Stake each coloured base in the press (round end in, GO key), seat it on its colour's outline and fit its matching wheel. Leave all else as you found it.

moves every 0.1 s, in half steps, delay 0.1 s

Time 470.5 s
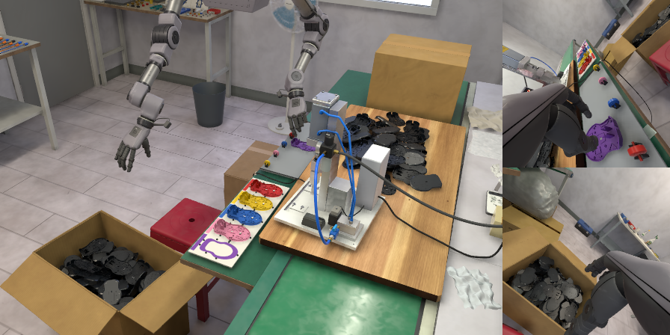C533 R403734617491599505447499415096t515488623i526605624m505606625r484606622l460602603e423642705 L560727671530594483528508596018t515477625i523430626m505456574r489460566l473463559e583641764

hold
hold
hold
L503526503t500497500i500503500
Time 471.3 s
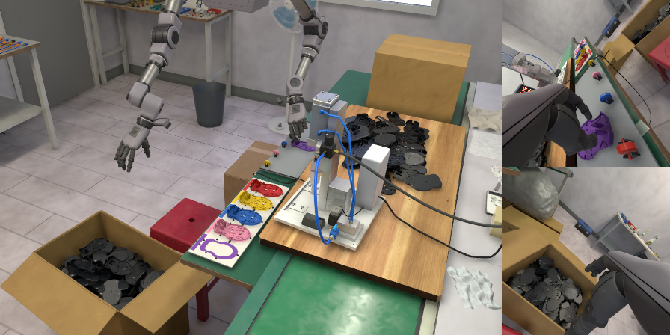C533 R403734617491599505447500415096t515488623i526605624m505606625r484606622l460602603e423642706 L561736672531594483527508596012t515472625i522435626m505456574r489460566l473463559e581645761

Lt500495500i499505500
L500500500t500495500i499505500
Lt500495500i499505500
Lt501498499i500502499
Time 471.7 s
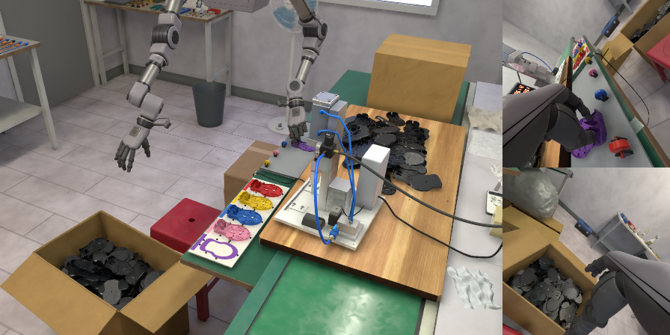C533 R403734617491599505447500415096t515488623i526605624m505606625r484606622l460602603e423642706 L561738672530594484527508596005t514468625i522439626m505456574r489460566l473463559e581645761

Lt501494498i499506498m500500499r500500499l500500499
Lt502489496i499510496m500500497r500500497l500500497
Lt501488496i499512496
L500496500i499511496m500500497r500500497
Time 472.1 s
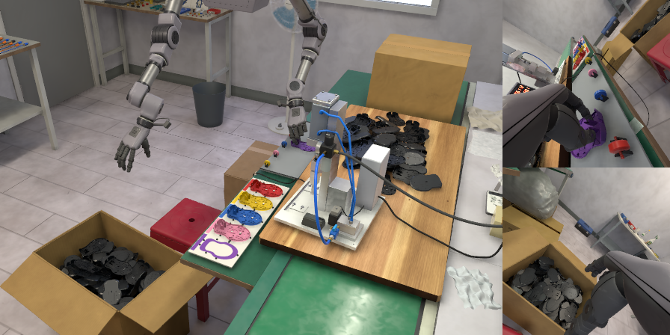C533 R403734617491599505447500415096t515488623i526605624m505606625r484606622l460602603e423642706 L561738672530594484527508596003t514466624i522441626m505456572r489460563l473463557e581645761

L499490501t502489497i499512496m500500497r500500497l500500498
L490472505m500500497l500500498
L481456507t503492498i499508497m500500497r500500497l500500498
L468446503t503494499i500506498m500500497r500499497l500500498
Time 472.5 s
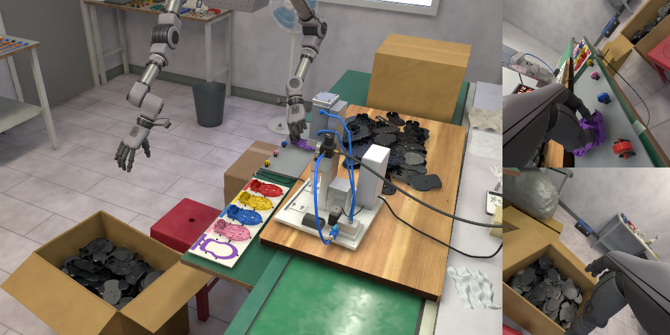C533 R404734617491599505447500415096t515488623i526605624m505606625r484606622l460602603e423642706 L559733673530594484527508596003t514466624i521441626m505456568r489460560l473463555e580643764

L459446492499500499500m500500497l500499498
L454460461497500497500m500499498r500499499
L453476433496502499500r500499500l500499499
L456488420496502499500t501494498i499505498l500499500
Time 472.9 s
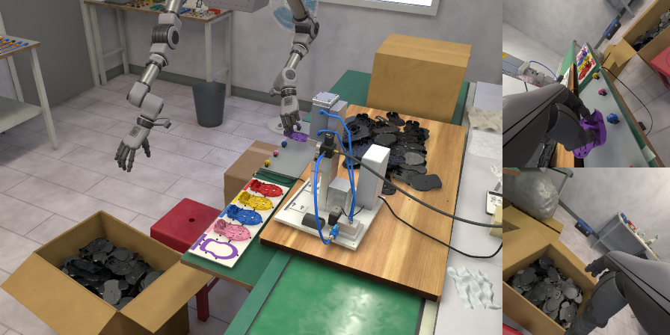C533 R403734617491599505447500415096t515488623i526605624m505606625r484606622l460602603e423642706 L550724666530594482528509596004t515467625i522441626m505456565r488459558l473462553e571648765

L462492423496502496500m500500501r500500501
L474496445
L487498472l500500501
hold
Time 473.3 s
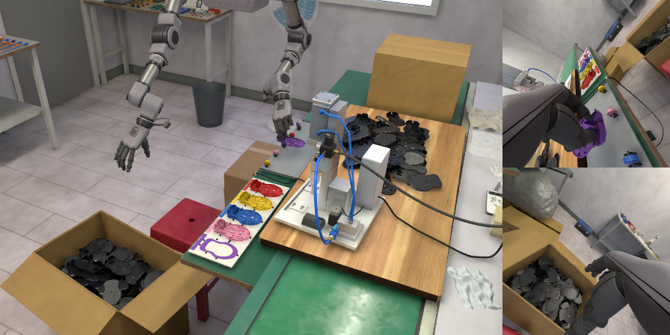C533 R403734617491599505447500415096t515488623i526605624m505606625r484606622l460602603e423642706 L544723654532593480529510595004t514467624i522440625m505456566r488459559l473461553e564656758

L499500499499500501500
hold
hold
B501500500
B507500500
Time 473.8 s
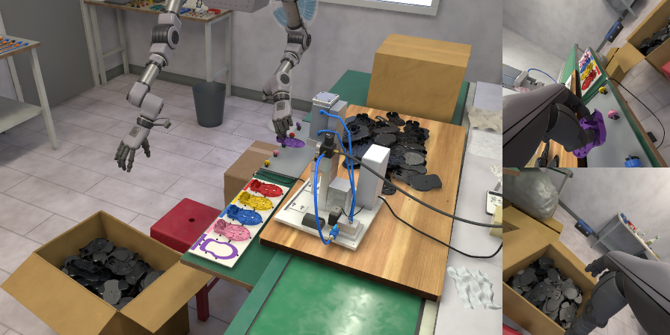C533 R403734617491599505447500415096t515488623i526605624m505606625r484606622l460602603e423642705 L544723653531593480529511595004t514467624i522440625m505456566r488459559l473461554e564656758

B517500500
B530500501
B541500501
B551500501
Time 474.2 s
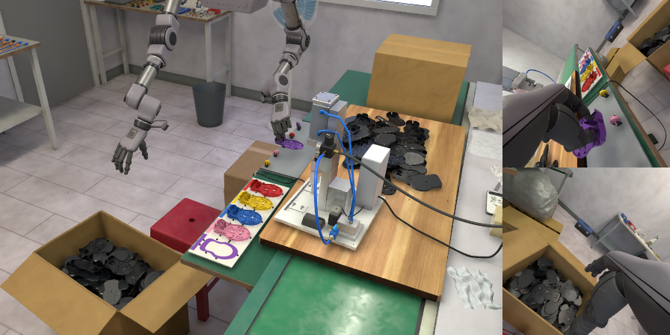C533 R400734610491599505448500415096t515488623i526605624m505606625r484606622l460602603e418642695 L541723646531593480529511595004t514467624i522440625m505456566r488459559l473461554e559656748

B558500501
B563500501
B565500501
B567501502
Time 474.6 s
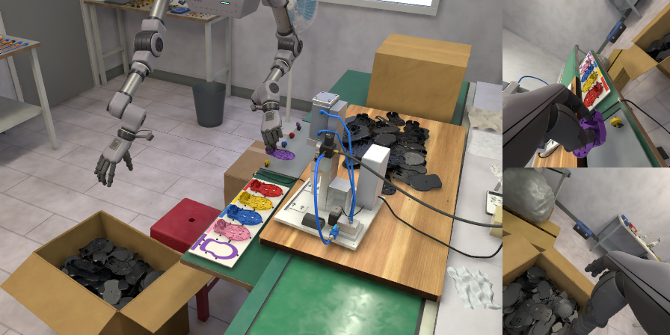C533 R389734587491599505448500415096t515488623i526605624m505606625r484606622l460602603e406642672 L530723623532593480528511595004t514467624i522440625m505456566r488459559l473461554e547656725

B564501502
B559500501
B553500501
B544500501
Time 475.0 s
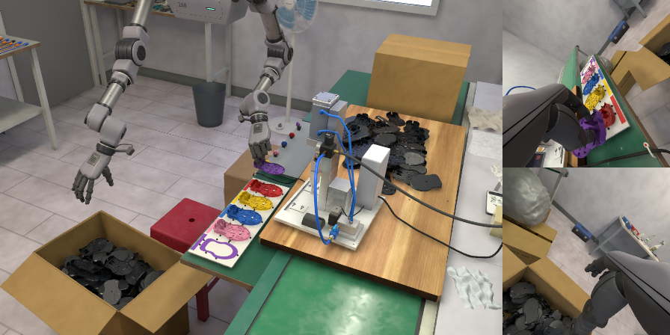C533 R378734562491599505448500415096t515488623i526605624m505606625r484606622l460602603e395642648 L518723599532593480528511595004t514467624i522440625m505456566r488459559l473461554e536656702

B533500501
B521500500
B509500500
hold
